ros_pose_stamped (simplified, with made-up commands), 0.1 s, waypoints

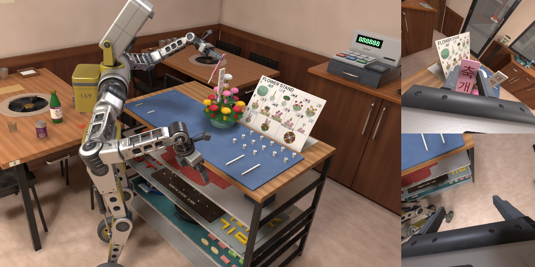R 364 -487 218, 37 21 -91, 49 -87 0, 110. L 599 355 368, 76 -56 -33, -52 -83 23, 39. Base. Camera 179 -1527 1000, 15 85 -51, 99 -14 7
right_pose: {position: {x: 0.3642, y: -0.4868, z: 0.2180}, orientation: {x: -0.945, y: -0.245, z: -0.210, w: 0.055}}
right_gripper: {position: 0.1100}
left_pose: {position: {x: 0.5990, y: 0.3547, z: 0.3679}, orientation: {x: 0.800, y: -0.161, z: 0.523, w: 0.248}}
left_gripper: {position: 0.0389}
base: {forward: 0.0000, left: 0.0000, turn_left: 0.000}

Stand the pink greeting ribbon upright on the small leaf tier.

right_pose: {position: {x: 0.3642, y: -0.4869, z: 0.2179}, orientation: {x: -0.944, y: -0.247, z: -0.212, w: 0.054}}
left_pose: {position: {x: 0.6214, y: 0.3317, z: 0.3946}, orientation: {x: 0.752, y: -0.210, z: 0.564, w: 0.269}}
left_gripper: {position: 0.0290}
